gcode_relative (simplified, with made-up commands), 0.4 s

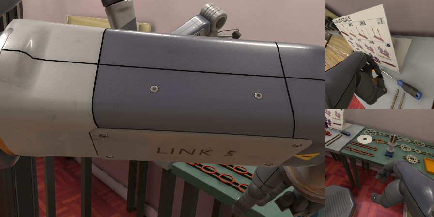R 355 -279 178, -31 36 -88, 76 65 0, 34, tips 15 22 124, 24 71 125, 6 72 126, -10 41 66, -21 40 59. L 395 393 202, -6 -13 -99, 10 -99 12, 3, tips 18 -34 107, 19 -58 108, 6 -45 63, -10 -43 56, -22 -42 51. Base. Camera 202 -576 390, 8 95 -30, 99 -5 9

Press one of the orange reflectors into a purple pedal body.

T1 G91 G1 X0.0 Y0.0 Z0.0 A0.0 B0.0 C0.0 S34.6
T2 G91 G1 X-35.6 Y55.3 Z18.7 A-1.7 B-3.4 C-9.2 S0.0
